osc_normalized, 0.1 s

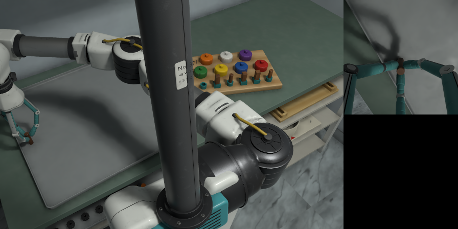R 611 216 47, 0 0 -100, -78 -63 0, 10, tips 0 -11 199, 9 5 200, -11 6 200. Base. Camera -164 134 836, 59 -33 -74, -49 -87 0

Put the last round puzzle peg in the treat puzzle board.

[-0.001, -0.014, 0.050, 0.000, 0.000, 0.000, 1.00, 0.000, 0.000, 0.000, 0.000, 0.000, 0.000, 0.000, 0.000, 0.000, 0.000, 0.000, 0.000]
